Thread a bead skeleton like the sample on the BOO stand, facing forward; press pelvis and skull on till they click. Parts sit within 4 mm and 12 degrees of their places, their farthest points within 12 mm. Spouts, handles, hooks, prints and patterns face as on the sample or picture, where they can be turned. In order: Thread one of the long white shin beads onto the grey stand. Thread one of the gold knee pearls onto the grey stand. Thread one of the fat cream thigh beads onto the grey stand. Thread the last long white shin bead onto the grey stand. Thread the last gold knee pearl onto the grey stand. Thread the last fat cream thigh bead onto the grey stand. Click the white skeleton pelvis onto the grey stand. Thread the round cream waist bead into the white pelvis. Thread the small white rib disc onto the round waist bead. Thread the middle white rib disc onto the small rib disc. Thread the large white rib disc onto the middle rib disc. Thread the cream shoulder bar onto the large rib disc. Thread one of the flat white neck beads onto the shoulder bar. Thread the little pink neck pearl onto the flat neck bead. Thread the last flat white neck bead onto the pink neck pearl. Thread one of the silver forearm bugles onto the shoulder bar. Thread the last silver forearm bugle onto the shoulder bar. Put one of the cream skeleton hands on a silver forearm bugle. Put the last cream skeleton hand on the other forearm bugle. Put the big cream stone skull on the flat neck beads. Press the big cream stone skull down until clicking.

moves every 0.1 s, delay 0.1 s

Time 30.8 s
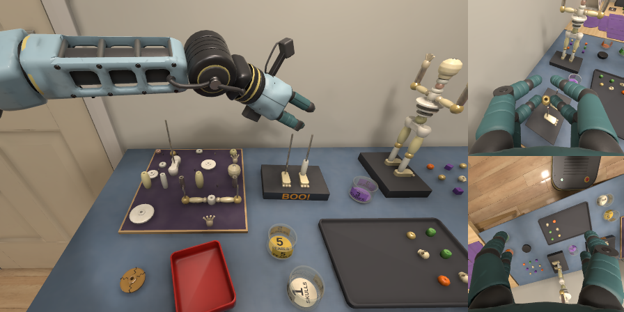C537 R596525283500600500406500534112t519434631i519566631m481566631r481434631e607507217 L537550355577553535541501409012t519514631i519486631m481486632r481514632e422520308 E520537

L523511494
L511513496
Lm500507497r500493497
hold
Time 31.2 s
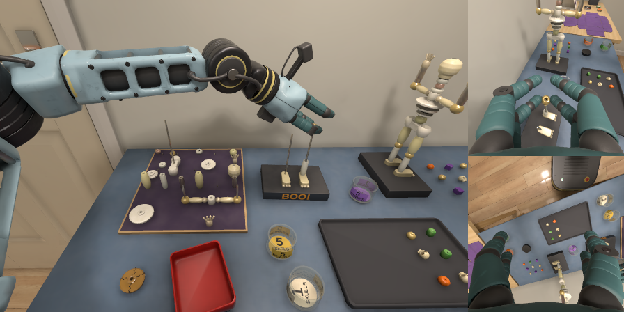C537 R596525283500600500406500534112t519434631i519566631m481566631r481434631e607506217 L544552353582552523526500404012t519514631i519486631m481486632r481514632e427526313 E520537

hold
hold
hold
L499500500
L499502501
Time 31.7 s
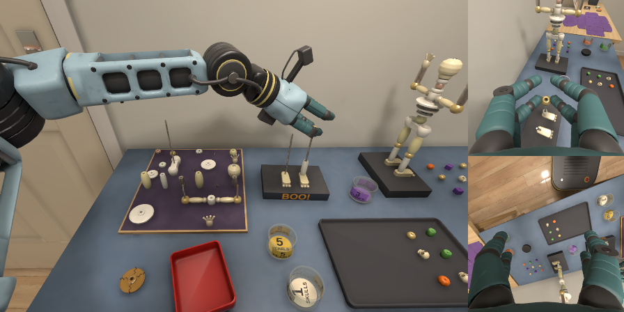C537 R596525283500600500406500534112t519434631i519566631m481566631r481434631e607507217 L545553353583552522526500404012t519514631i519486631m481486631r481514631e427527314 E520537

L499504501
L499505500
L499506499
L499507499
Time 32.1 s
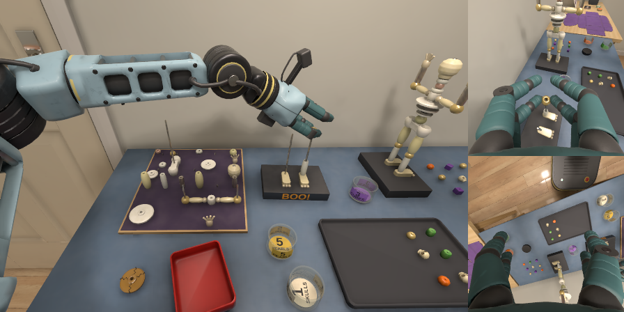C537 R596525283500600500406500534112t519434631i519566631m481566631r481434631e607507217 L544554353583552523526500404012t519514631i519486631m481486631r481514631e427527314 E520537

L500511499r500492497
L500516499
L500524499
L499530499
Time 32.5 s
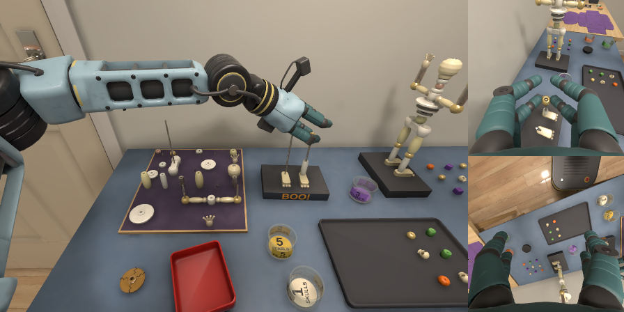C537 R596525283500600500406500534112t519434631i519566631m481566631r481434631e607507217 L545557353583552523526500404012t519514631i519486631m481486631r481514631e427528314 E520537

L499532499m500507497e501507503
L499531499e502506503
L499526499m500508497e503505503
L499520499m500508498e502504502
